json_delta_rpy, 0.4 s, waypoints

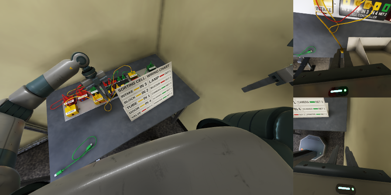R 227 -583 1147, 25 2 -97, 8 -100 0, 28. L 519 108 975, -36 -17 -92, 43 -90 0, 13. Base. Head -19 58. Camera 118 -24 1525, 49 -17 -85, -33 -95 0

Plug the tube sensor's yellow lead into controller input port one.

{"right": {"position": {"x": -0.1, "y": 0.1, "z": 0.0}}, "left": {"position": {"x": 48.2, "y": 5.1, "z": 1.1}, "rotation": {"roll": 9.4, "pitch": -19.5, "yaw": -19.0}, "grip": 0.00}}
